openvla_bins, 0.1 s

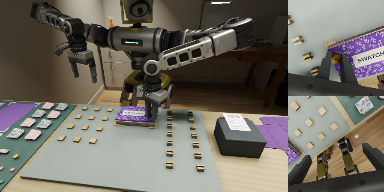R -264 -84 736, 2 87 49, -85 -25 47, 110. L 31 77 656, 2 87 49, -75 -31 58, 20. Base. Camera 445, -2 -87 -49

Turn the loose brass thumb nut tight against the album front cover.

128 128 128 128 128 128 255 128 128 128 129 165 149 20 128 128 128
